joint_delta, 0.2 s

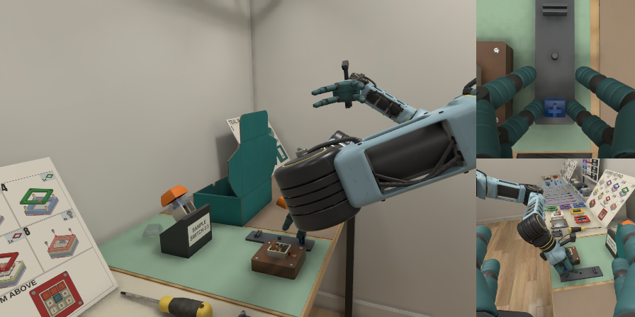R joints 47 42 -16 87 -49 90 -142, 478 -162 351, -13 98 -13, 99 12 -8, 112, tips 19 -66 131, 19 66 131, -19 66 131, -19 -66 131. L joints 64 35 -84 116 -142 92 2, 474 96 50, 47 10 -88, 22 -98 0, 34, tips 19 25 131, 19 -25 131, -19 -18 132, -19 16 131. Torso joints 714. Base. Camera 112 744 378, 63 -75 -21, -77 -63 -5

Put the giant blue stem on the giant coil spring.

R500500500500500500500500 L513502513512518517497501t500500500i500500500m500503499r500496499
